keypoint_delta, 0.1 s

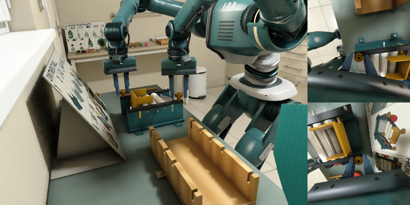R -131 279 795, 0 100 0, -95 0 -31, 24. L 69 279 733, 0 100 0, -100 0 5, 33. Base. Camera 384, -2 38 92, 100 6 0

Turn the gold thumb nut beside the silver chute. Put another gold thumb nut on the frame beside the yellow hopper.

R500499499513500505485500495 L500500500533500498467500501 B500500500
